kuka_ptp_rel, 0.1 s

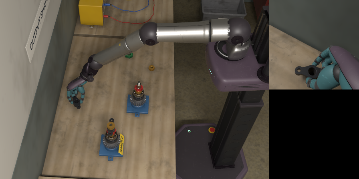R joints 9 98 -9 35 -103 -31 117, 762 -30 32, -1 38 -93, 100 2 -1, 17, tips 15 24 124, 15 68 126, 7 44 65, -10 41 58, -22 41 52. Torso joints 914. Base. Camera 576 1091 1536, -6 -62 -78, -100 7 2

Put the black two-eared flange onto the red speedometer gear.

PTP_REL {A1 1.61, A2 -4.17, A3 2.96, A4 6.93, A5 2.39, A6 1.50, A7 -5.20}
GRIP(2.4)
SET_middle({middle_x 0.0, middle_y 1.0, middle_z -1.5})
